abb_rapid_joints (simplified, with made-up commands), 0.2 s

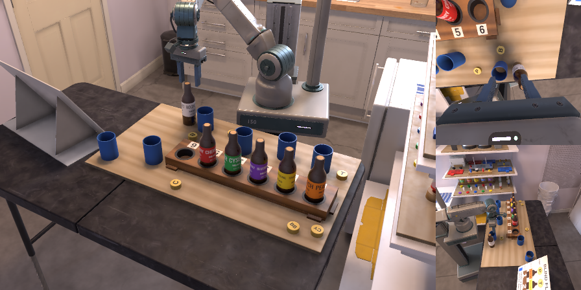R joints -64 -50 -72 117 -47 85 22, 322 -265 214, 1 0 -100, -29 -96 -1, 52. Torso joints 547. Base. Camera 1541 107 851, -79 -18 -58, -21 98 -1
MoveAbsJ [-63.8,-49.8,-72.4,116.8,-46.8,84.6,21.9], v10, fine, tool0;
g_MoveTo 51.8;
Set_torso [547.0];
Set_base [0.0,0.0,0.0];

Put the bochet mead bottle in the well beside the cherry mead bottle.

MoveAbsJ [-57.8,-52.1,-70.3,118.7,-47.9,86.3,18.6], v200, fine, tool0;
Set_base [0.0,-0.1,0.0];
